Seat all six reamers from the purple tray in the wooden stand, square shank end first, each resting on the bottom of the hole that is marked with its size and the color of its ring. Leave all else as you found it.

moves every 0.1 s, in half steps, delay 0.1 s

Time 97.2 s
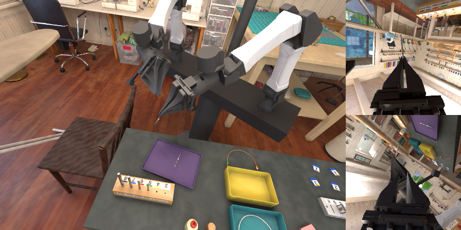C546 R493587355546526415568552552018 L495589327422533446561521424003

L518602387508504437500
L530598386510504441500
L538592387510502447500
L543586392511502454500
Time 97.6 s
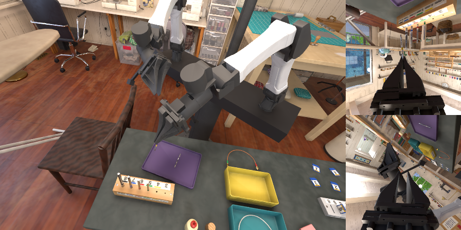C546 R493587355546526415568552552018 L496598308432550446566508425003

L539578403509502462500
L529570416509502471500
L517562433508502479500
L501554447504500486500
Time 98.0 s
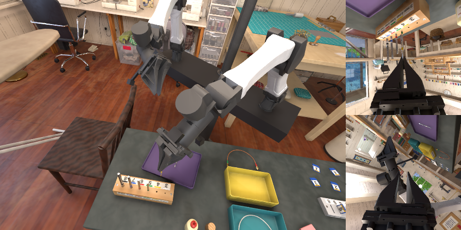C546 R493587355546526415568552552018 L499605293440559445568501427003

L489546462
L484540473503502495500
L485532480502502496500
hold
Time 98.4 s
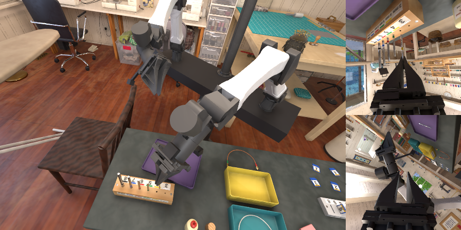C546 R493587355546526415568552552018 L497609287441560445568500427003

hold
L501518494
hold
hold
